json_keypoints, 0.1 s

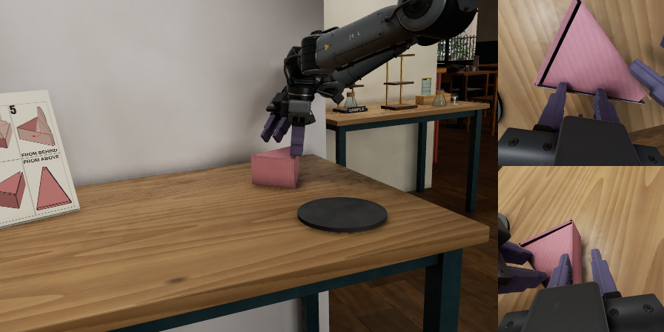R 663 -117 107, 20 74 -65, 95 -30 -6, 30. L 581 -74 85, 11 3 -99, 26 -97 0, 40. Base. Camera 255 907 306, 41 -88 -24, -91 -41 -6
{"right": {"points": [638.9, -205.1, 185.3, 639.0, -109.3, 108.8, 686.2, -124.4, 106.1]}, "left": {"points": [567.6, -77.0, 203.9, 588.2, -102.8, 84.7, 572.8, -44.7, 84.6]}, "base": [0.0, 0.0, 0.000]}

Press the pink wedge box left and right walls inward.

{"right": {"points": [637.0, -198.8, 172.4, 637.9, -103.2, 95.7, 685.0, -118.6, 93.1]}, "left": {"points": [566.6, -76.5, 201.9, 586.7, -102.7, 82.7, 571.4, -44.7, 82.5]}, "base": [0.0, -0.1, 0.000]}
